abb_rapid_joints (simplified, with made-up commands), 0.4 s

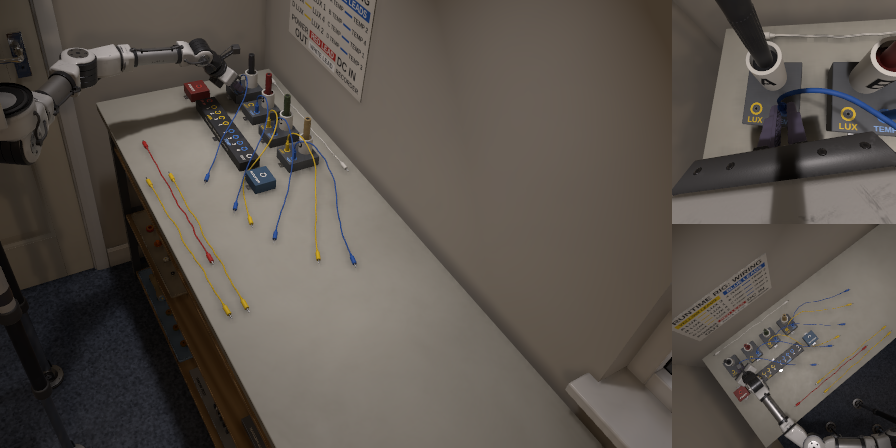R joints -60 86 96 57 -79 -44 -19, 945 379 904, 62 17 -77, 26 -96 0, 10. Torso joints 665. Base. Camera 228 -1294 2047, 42 59 -69, 86 -49 10
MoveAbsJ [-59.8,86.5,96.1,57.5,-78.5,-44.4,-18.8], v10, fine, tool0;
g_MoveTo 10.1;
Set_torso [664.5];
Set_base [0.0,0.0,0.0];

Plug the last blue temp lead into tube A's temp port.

g_MoveTo 21.1;
